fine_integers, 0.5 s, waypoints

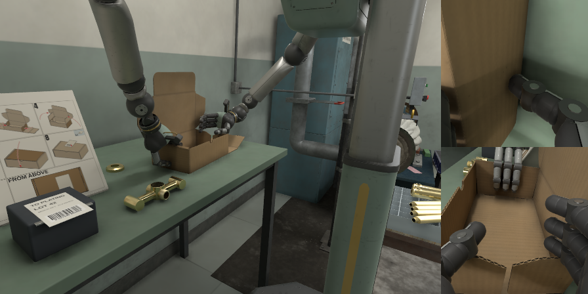R 474 -103 96, 1 99 -14, 98 2 21, 57, tips 0 -38 145, 23 37 146, 0 37 147, -23 38 147. L 457 154 27, 2 -47 -88, -3 88 -48, 11, tips 0 3 141, 23 -26 146, 0 -26 146, -23 -25 146. Base. Camera -155 791 336, 52 -81 -28, -84 -55 2
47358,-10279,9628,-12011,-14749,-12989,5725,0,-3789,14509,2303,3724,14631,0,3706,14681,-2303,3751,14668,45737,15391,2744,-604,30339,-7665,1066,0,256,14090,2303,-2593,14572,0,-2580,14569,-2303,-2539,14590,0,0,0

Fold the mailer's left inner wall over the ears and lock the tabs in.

47083,-10467,8326,-12261,-14422,-12624,6010,0,-4040,14460,2303,3708,14634,0,3666,14647,-2303,3174,14613,45671,15377,657,-693,30365,-7945,0,0,-266,14008,2303,-1819,14501,0,-2003,14501,-2303,-1803,14537,21,8,0
